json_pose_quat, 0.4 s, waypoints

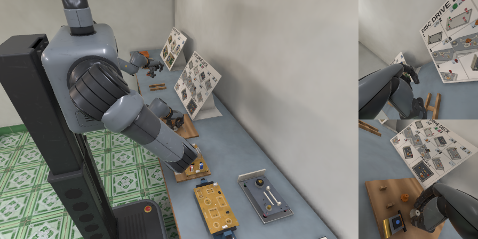R 357 188 30, 6 3 -100, 87 49 7, 19, tips 16 29 123, 25 64 125, 6 65 125, -13 41 67. L 359 620 150, 20 28 -94, -74 -59 -33, 20, tips 17 -21 108, 26 -71 109, 6 -44 74, -13 -40 66. Base. Camera 132 -642 714, 23 77 -60, 96 -29 0
{"right": {"position": [0.357, 0.188, 0.030], "rotation": [0.017, 0.505, 0.863, 0.028], "gripper": 0.019, "thumb": [0.016, 0.029, 0.123], "index": [0.025, 0.064, 0.125], "middle": [0.006, 0.065, 0.125], "ring": [-0.013, 0.041, 0.067]}, "left": {"position": [0.359, 0.620, 0.150], "rotation": [0.171, -0.892, 0.418, -0.030], "gripper": 0.020, "thumb": [0.017, -0.021, 0.108], "index": [0.026, -0.071, 0.109], "middle": [0.006, -0.044, 0.074], "ring": [-0.013, -0.040, 0.066]}, "base": [0.000, 0.000, 0.000]}

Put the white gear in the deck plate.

{"right": {"position": [0.357, 0.187, 0.030], "rotation": [0.017, 0.505, 0.863, 0.029], "gripper": 0.010, "thumb": [0.016, 0.034, 0.123], "index": [0.024, 0.058, 0.125], "middle": [0.006, 0.059, 0.125]}, "left": {"thumb": [0.017, -0.022, 0.108], "middle": [0.006, -0.044, 0.075], "ring": [-0.013, -0.041, 0.066]}}
